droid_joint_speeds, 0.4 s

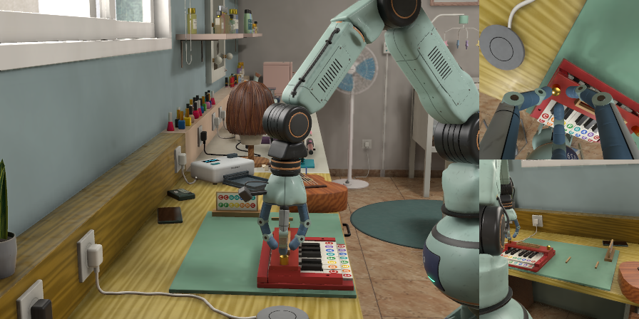R joints -32 23 106 -9 42 129, 387 251 98, 2 0 -100, 0 -100 0, 27, tips 0 -21 146, 18 11 147, -19 10 146. Torso joints 196. Base. Camera 371 1483 521, 8 -98 -20, -100 -8 -1

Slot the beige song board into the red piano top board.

[0.47, -0.17, 0.12, 0.13, -0.01, -0.56, 0.82, 0.000, 0.000, 0.000, 0.000, 0.000, 0.000, 0.003, 0.000, 0.000, 0.000, 0.000, 0.000, 0.000]
